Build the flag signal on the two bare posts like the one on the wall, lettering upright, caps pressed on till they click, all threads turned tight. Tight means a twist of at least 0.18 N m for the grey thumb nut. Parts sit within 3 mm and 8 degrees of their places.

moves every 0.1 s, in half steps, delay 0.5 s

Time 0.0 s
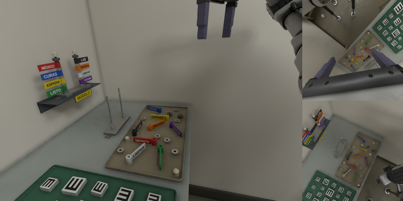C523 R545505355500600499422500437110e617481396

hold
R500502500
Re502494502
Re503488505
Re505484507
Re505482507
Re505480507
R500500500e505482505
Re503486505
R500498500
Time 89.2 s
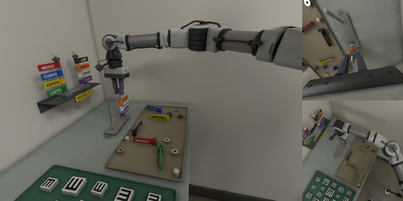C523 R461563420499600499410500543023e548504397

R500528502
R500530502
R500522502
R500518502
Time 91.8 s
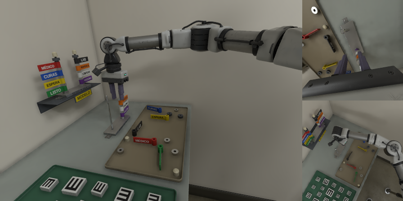C523 R462565407499600499409500541033e550504398

R527548467e513526507
R511538488e502522502
R503526496e496514499
R500516500e496508499
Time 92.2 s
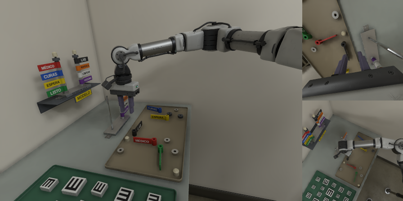C523 R475575389499600499406499535033e562505404

Re500502500
R500500500
hold
hold
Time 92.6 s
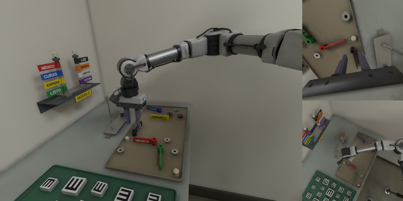C523 R480585383499600498406500533033e565509406

R500514502
R498528502
R498536500
R498534500
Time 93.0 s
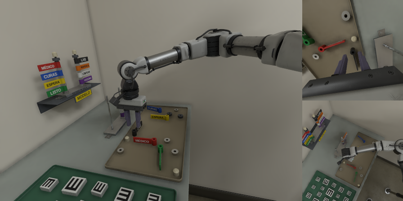C523 R480586382499600498406500533033e565510406

R500524500
R500514500
R500506500
hold
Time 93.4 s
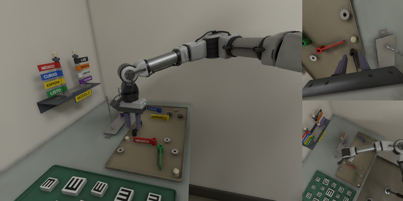C523 R480590383499600498406500533033e565512406

hold
R500500500500498500467
hold
hold
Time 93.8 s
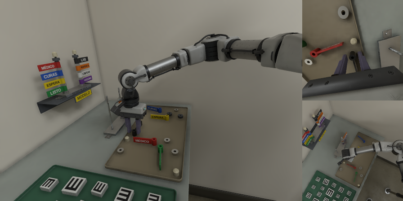C523 R480595383499600498406500533033e564515406

hold
hold
hold
hold
hold
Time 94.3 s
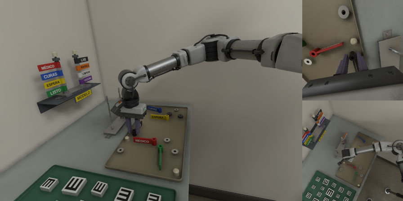C523 R480595383499600498405500532020e564515406

R500482500
R500460502
R496434511
R489412524
R477404544500498498500
R467404563500496498500
R460408575500494500500
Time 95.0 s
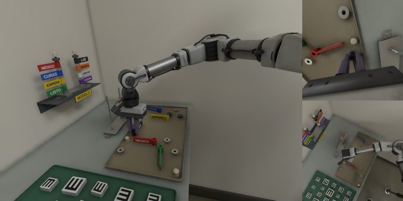C523 R480593383499600498405500533019e564514406

R459410579500494500500
R459410581502494500500
R459412579502494500500
R461428578502496500500
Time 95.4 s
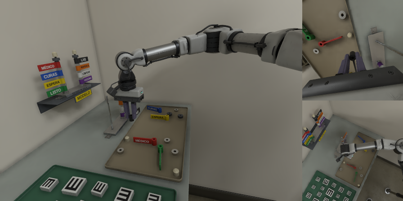C523 R477576388500600499405500532019e564506405

R465450570500496500500
R477490544
R490524518502498500500
R499532506
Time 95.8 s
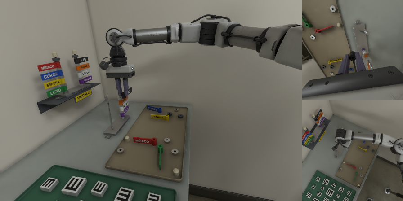C523 R468556405500600498404500528019e557499401

R502520502
hold
hold
R500502500
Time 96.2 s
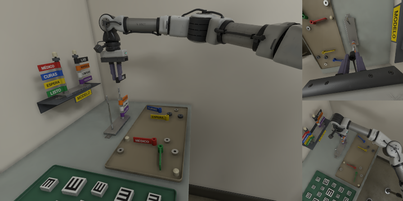C523 R461546419500600498403500525019e546496394

hold
hold
hold
R500502500
